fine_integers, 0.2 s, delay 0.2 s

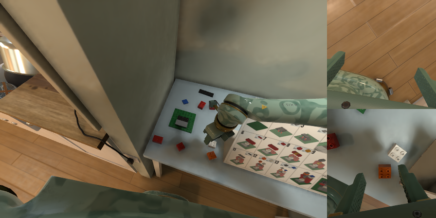R 387 -156 857, 0 -1 -100, 60 -80 0, 52. L -59 315 513, -20 30 -93, 84 55 0, 110. Base. Camera 139 13 1362, 58 10 -81, 16 -99 0
38716,-15562,85660,29746,9956,-25,5191,-5886,31479,51251,-13336,-24663,-2496,11000,0,0,0

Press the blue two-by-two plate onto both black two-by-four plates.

34781,-22609,87651,31329,1986,-125,5191,-5870,31468,51256,-13336,-24661,-2501,11000,0,-9,3
